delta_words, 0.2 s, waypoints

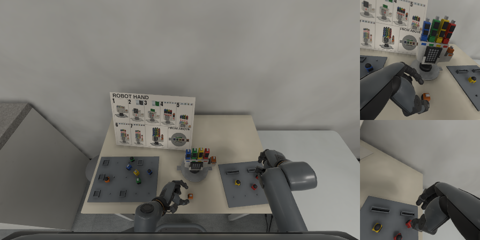R 343 640 247, -1 100 -1, 32 1 95, 33, tips 17 22 124, 26 71 125, 6 71 125, -13 40 67. L 23 741 163, 70 71 -1, 16 -17 -97, 24, tips 16 -18 123, 26 -74 125, 6 -44 75, -13 -40 66. Base. Head 0 53. Camera 800, 0 79 61, 100 0 0

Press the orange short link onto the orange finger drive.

R left 57 down 14 near 14 cw 13 open 1t500500500i500500500m500500500r500500500 L left 9 up 24 away 2 tipleft 1 close 1t500499500i500500500m500500500r500500500 B500500500
